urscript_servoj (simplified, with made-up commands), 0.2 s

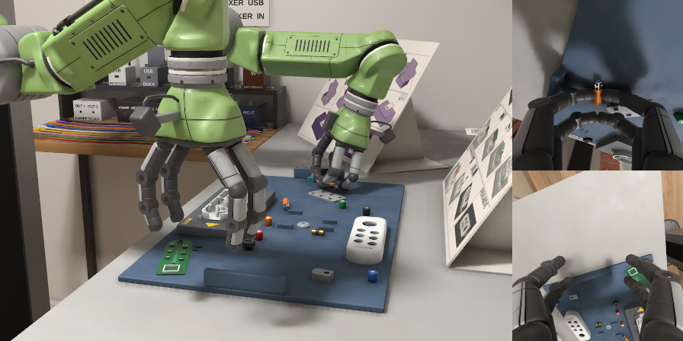R joints 16 -21 78 57 116 152 -63, 460 -307 109, 0 0 -100, -96 29 0, 89, tips 18 -55 147, 18 50 147, -18 50 147, -18 -49 147. L joints 1 14 54 20 128 140 -116, 511 198 14, -35 -4 -94, 46 -88 -13, 6, tips 18 11 131, 18 -11 131, -18 -7 131, -18 7 131. Torso joints 699. Base. Camera 692 -898 331, -27 93 -25, 96 28 -1
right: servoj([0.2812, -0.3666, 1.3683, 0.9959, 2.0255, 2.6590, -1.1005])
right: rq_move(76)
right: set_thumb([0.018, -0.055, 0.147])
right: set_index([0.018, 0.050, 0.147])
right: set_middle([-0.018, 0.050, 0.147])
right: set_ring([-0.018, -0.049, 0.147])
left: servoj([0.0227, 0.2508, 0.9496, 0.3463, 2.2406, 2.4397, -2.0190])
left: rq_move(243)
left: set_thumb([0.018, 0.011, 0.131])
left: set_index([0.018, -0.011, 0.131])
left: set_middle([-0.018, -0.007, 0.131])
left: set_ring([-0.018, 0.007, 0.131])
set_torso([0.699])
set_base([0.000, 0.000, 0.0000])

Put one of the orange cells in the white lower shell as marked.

right: rq_move(109)
right: set_thumb([0.018, -0.048, 0.147])
right: set_index([0.018, 0.039, 0.140])
right: set_middle([-0.018, 0.039, 0.140])
right: set_ring([-0.018, -0.038, 0.139])
left: servoj([0.0227, 0.2520, 0.9489, 0.3453, 2.2405, 2.4400, -2.0193])
left: rq_move(255)
left: set_thumb([0.018, 0.007, 0.129])
left: set_index([0.018, -0.004, 0.128])
left: set_middle([-0.018, -0.003, 0.128])
left: set_ring([-0.018, 0.003, 0.128])
set_base([0.000, 0.000, -0.0002])
